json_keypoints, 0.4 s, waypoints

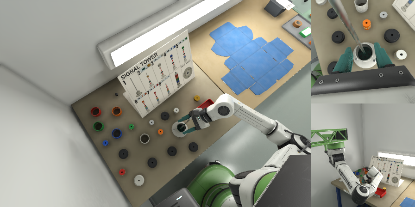R 600 -84 75, 29 64 -71, 91 -42 0, 54. Base. Camera 602 138 860, 22 -25 -94, -70 -72 2
{"arm": {"points": [564.9, -160.9, 160.8, 566.5, -68.8, 75.3, 633.7, -99.7, 75.4]}, "base": [0.0, 0.0, 0.000]}

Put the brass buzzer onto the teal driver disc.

{"arm": {"points": [555.6, -229.7, 175.9, 573.1, -138.9, 91.2, 633.6, -180.0, 91.2]}, "base": [0.3, 0.1, 0.000]}
